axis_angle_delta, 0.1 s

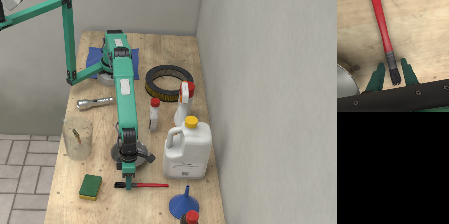R 541 -415 17, 15 -11 -98, 72 -67 19, 35. Camera 1293 -1175 1362, -46 58 -67, 73 68 9

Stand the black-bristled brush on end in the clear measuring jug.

position: 0.0 0.0 -0.1; rotation: -0.98 -0.11 0.14 0.1; gripper: 0.0
